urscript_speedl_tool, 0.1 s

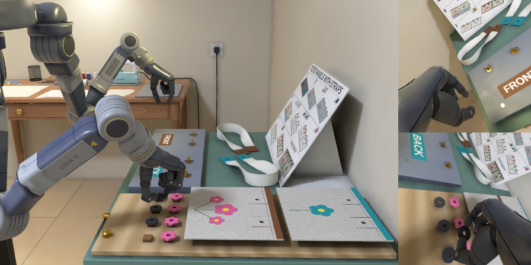R -87 411 820, 2 100 -3, 68 1 74, 13, tips 18 27 107, 18 65 108, 6 45 63, -10 42 56, -22 42 51. L -132 345 1468, 1 100 0, -100 1 4, 10, tips 16 -29 125, 15 -64 126, 7 -44 74, -10 -41 66, -22 -39 60. Base. Camera 473, 0 30 95, 100 1 0

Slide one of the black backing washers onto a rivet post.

speedl(in_tool([0.104, 0.191, -0.007, 0.04, -0.09, 0.01]), a=5) # right
rq_move(255) # right
set_thumb([0.000, 0.000, 0.000]) # right
set_index([0.000, 0.000, 0.000]) # right
set_middle([0.000, 0.000, 0.000]) # right
set_ring([0.000, 0.000, 0.000]) # right
set_little([0.000, 0.000, 0.000]) # right
speedl(in_tool([0.000, 0.000, 0.000, 0.00, 0.00, 0.00]), a=5) # left
rq_move(230) # left
set_thumb([0.000, 0.000, 0.000]) # left
set_index([0.000, 0.000, 0.000]) # left
set_middle([0.000, 0.000, 0.000]) # left
set_ring([0.000, 0.000, 0.000]) # left
set_little([0.000, 0.000, 0.000]) # left
set_base([0.000, 0.000, 0.00])
